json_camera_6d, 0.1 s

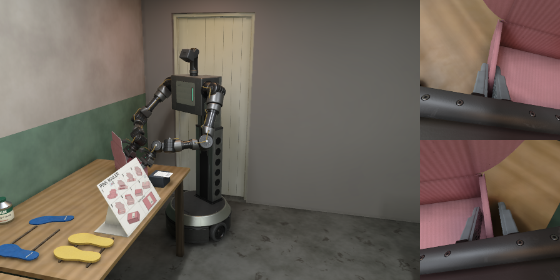R -629 157 2218, -65 76 -4, -51 -40 76, 30. L -461 208 2002, -59 80 -11, -49 -25 83, 8. Base. Camera 816, 1 -96 -28
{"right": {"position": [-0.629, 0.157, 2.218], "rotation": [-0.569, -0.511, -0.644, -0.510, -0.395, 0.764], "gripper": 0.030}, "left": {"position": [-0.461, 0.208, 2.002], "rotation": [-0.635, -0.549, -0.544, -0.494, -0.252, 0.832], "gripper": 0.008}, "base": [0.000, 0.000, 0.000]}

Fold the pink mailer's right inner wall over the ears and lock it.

{"right": {"position": [-0.622, 0.137, 2.219], "rotation": [-0.537, -0.540, -0.648, -0.504, -0.411, 0.760], "gripper": 0.030}, "left": {"position": [-0.463, 0.210, 2.001], "rotation": [-0.637, -0.550, -0.540, -0.489, -0.254, 0.835], "gripper": 0.048}, "base": [0.000, 0.000, 0.000]}
